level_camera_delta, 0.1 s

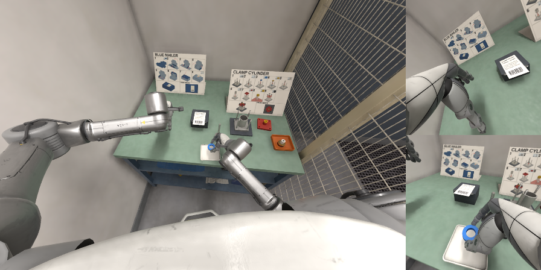R 55 678 404, -50 86 4, 12 2 99, 25, tips 14 21 134, 17 76 136, 7 48 68, -11 46 61. L -173 547 495, 0 100 0, 16 0 -99, 104, tips 9 10 133, 25 -112 135, 6 -113 135, -11 -113 131. Base. Camera 756, 0 81 58, 100 0 0

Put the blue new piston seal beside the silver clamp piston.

R513455519500516500485t501510499i501491498m500500500r500499500 L500500500 B500500500
